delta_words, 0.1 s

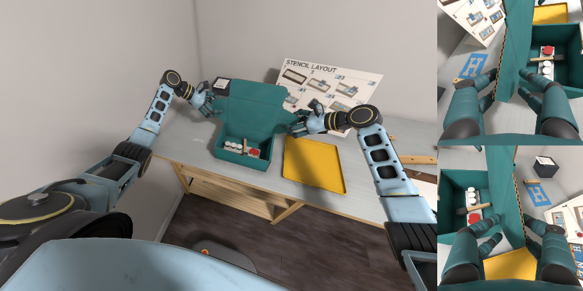R 284 407 439, -57 61 56, 55 -21 80, 27, tips 19 -22 131, 19 22 131, -19 22 131, -19 -22 131. L -5 407 539, 79 61 8, -6 22 -97, 27, tips 19 22 131, 19 -22 131, -19 -22 131, -19 22 131. Base. Camera 568, 0 78 63, 100 0 0

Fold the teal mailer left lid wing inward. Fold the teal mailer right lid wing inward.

R right 0 close 6t500505500i500495500m500495500r500504500 L right 0 close 6t500495500i500505500m500505500r500495500 B500500500
